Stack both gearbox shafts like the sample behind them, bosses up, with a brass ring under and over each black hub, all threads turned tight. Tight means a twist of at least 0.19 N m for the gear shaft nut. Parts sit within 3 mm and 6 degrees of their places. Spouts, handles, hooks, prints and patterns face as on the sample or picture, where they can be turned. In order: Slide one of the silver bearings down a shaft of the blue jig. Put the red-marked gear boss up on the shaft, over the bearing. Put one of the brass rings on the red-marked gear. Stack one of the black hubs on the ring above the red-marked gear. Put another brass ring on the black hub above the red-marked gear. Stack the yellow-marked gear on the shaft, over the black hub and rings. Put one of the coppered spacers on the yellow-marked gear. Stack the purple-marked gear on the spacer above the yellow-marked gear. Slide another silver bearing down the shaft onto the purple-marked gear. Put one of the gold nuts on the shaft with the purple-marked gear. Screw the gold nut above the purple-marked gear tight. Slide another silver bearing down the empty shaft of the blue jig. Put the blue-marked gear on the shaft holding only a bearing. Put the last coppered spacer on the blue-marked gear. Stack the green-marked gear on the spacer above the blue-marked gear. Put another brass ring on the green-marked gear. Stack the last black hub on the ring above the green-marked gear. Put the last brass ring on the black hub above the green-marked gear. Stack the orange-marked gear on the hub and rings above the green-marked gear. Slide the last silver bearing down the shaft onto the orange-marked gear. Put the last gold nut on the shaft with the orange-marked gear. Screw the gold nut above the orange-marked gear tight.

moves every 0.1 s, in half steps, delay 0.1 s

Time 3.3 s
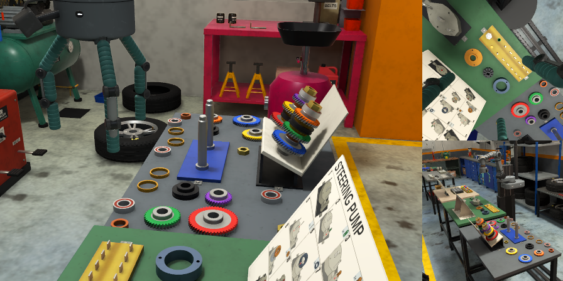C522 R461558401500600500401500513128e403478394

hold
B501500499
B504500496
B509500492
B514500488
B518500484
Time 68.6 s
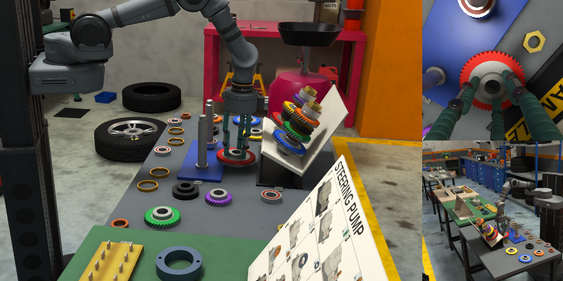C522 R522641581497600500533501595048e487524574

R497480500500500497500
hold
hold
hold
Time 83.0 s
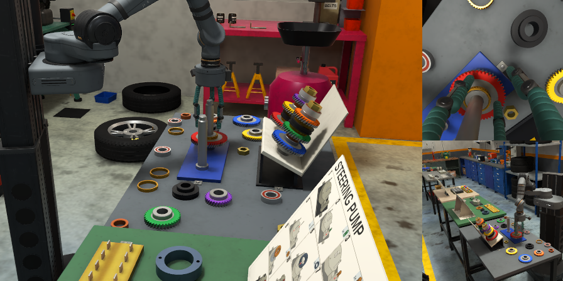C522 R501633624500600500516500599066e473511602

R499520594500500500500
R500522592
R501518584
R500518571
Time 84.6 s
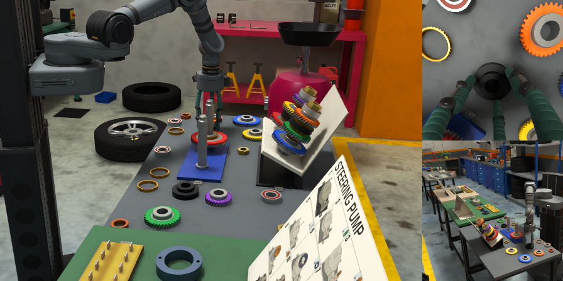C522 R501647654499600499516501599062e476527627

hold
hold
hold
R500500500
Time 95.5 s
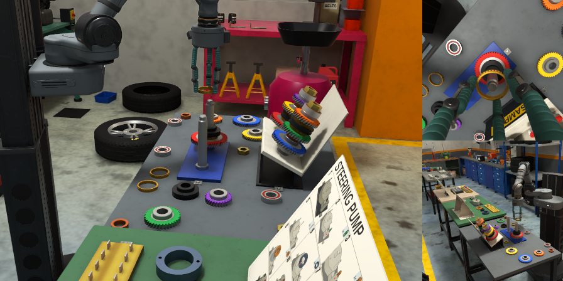C522 R499599611500600500516500599056e458490588

R510500487
hold
hold
hold
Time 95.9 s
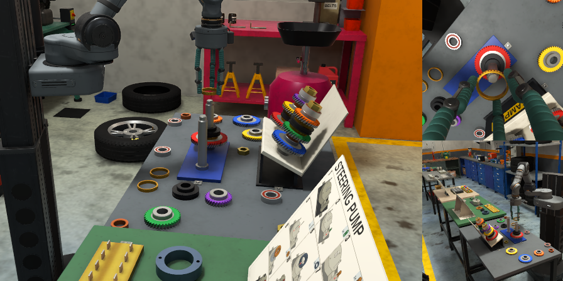C522 R501599608500600500516500599056e459490586

R501516502
R501536502
R501560502
R500576500
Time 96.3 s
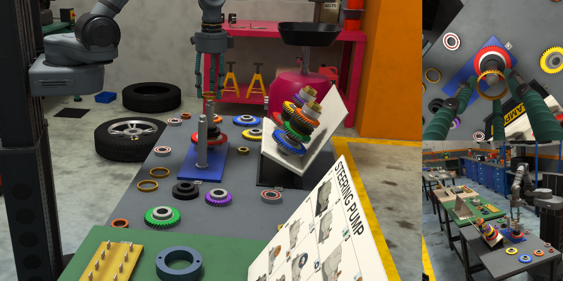C522 R501605609500600500516500599056e461492587

R500584500
R500586500
R500576500e530550514
R500566500
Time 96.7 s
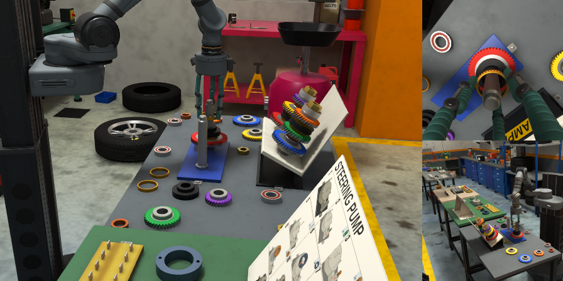C522 R501623609499600500516501599056e469501591

R500544500
R500524500500500500513
R500510500500500500500
hold
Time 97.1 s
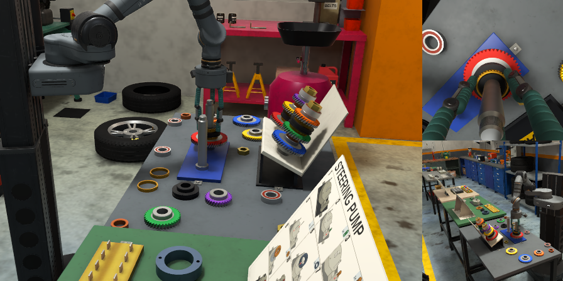C522 R501631609499600500516500599059e473508593

hold
hold
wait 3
R500490500
R500474500
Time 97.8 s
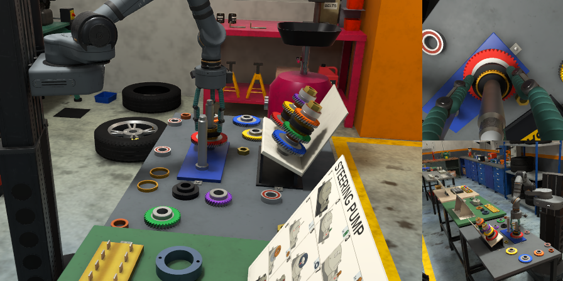C522 R501631609500600500516500599069e473508593

R501450502
R505428503
R509410508
R513400512
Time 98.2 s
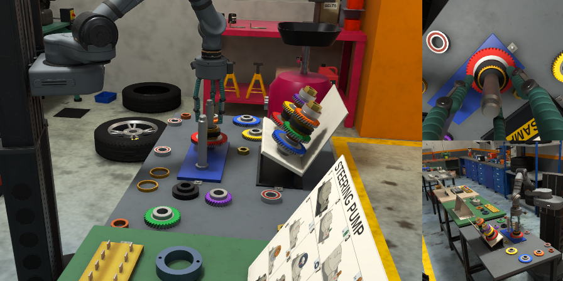C522 R501621609500600500516500599069e469502591

R523406520
R535420528
R548452540
R560486548498500501495
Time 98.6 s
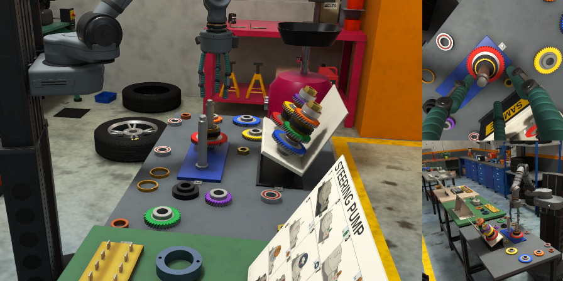C522 R506602613500600500516500599069e464493590

R564522553
R565548554
R563568551
R559578547
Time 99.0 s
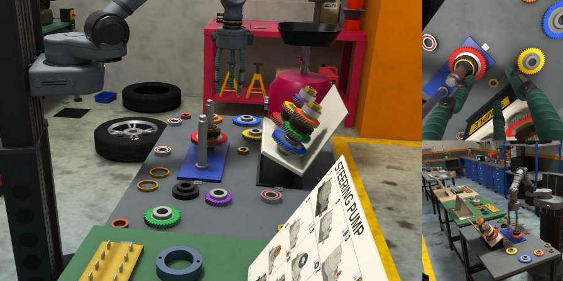C522 R519604624499600499516501599064e475501599

R556584547
R556584547e549584542
R557584548
R556584544
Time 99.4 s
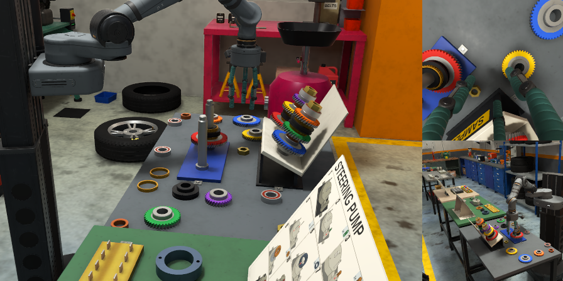C522 R531621634498600499516501599064e487517610

R552576542
R544566536
R532546525
R520528514
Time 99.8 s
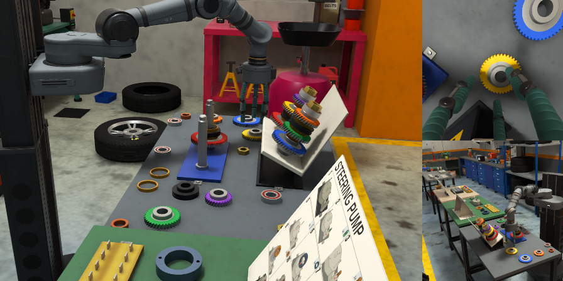C522 R541637643498600499516501599064e496536619

R511512506
hold
R500502500
hold
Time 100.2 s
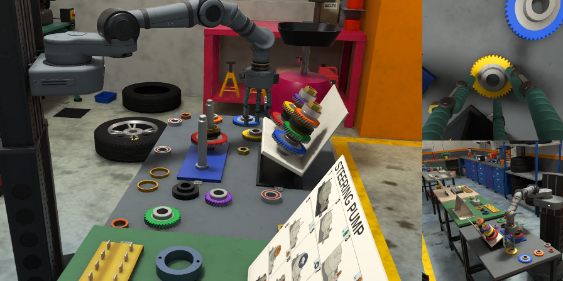C522 R544640645499600499516501599064e497540621

R500504500
R501516502
R501530502
R501536502
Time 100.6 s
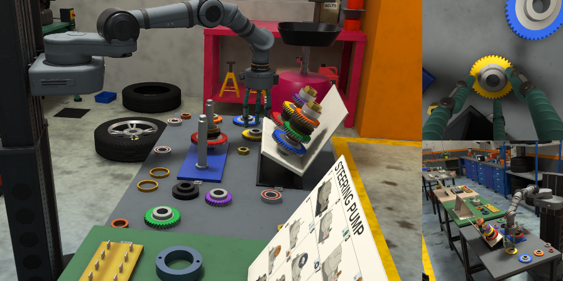C522 R544642645500600500516500599064e497541621

R503528500502500499476
R500516500
R499506498
hold
